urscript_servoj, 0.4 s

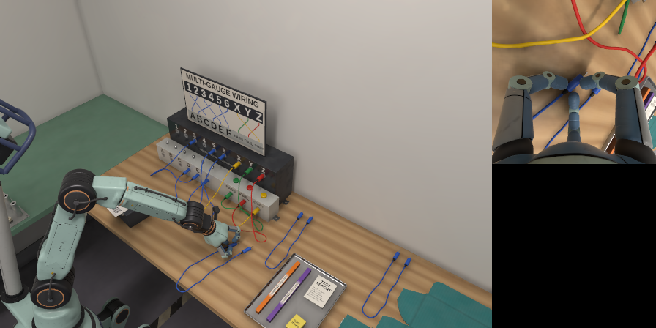R joints 38 10 104 30 28 27, 495 -323 12, 46 -22 -86, 2 -97 26, 21, tips 0 -19 132, 16 9 133, -16 9 133. Torso joints 19. Base. Camera -168 -976 1186, 58 50 -65, 64 -77 -3
servoj([0.6666, 0.1720, 1.8085, 0.5169, 0.4893, 0.4707])
rq_move(217)
set_thumb([0.000, -0.019, 0.132])
set_index([0.016, 0.009, 0.133])
set_middle([-0.016, 0.009, 0.133])
set_torso([0.019])
set_base([0.000, 0.000, 0.0000])

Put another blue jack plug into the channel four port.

servoj([0.6632, 0.1839, 1.8224, 0.5410, 0.4640, 0.4443])
rq_move(234)
set_thumb([0.000, -0.012, 0.133])
set_index([0.014, 0.009, 0.133])
set_middle([-0.012, 0.007, 0.133])
